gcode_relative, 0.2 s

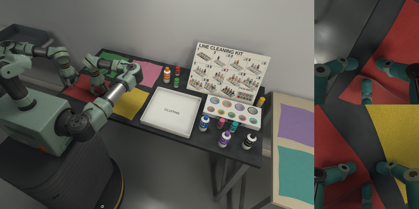R 432 -31 16, 0 -7 -100, -87 -49 3, 37, tips 0 -27 146, 22 13 145, -23 14 145. L 434 201 15, 1 7 -100, 86 -50 -3, 33, tips 0 25 145, 21 -12 145, -22 -12 145. Base. Camera -285 -673 946, 61 22 -76, 35 -94 0

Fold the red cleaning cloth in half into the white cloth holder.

T1 G91 G1 X0.4 Y0.4 Z0.0 A0.0 B0.0 C0.0 S27.4
T2 G91 G1 X0.2 Y0.0 Z-0.3 A0.0 B0.0 C0.0 S26.4
T2 M100 (thumb) 0.0 -1.7 -0.4
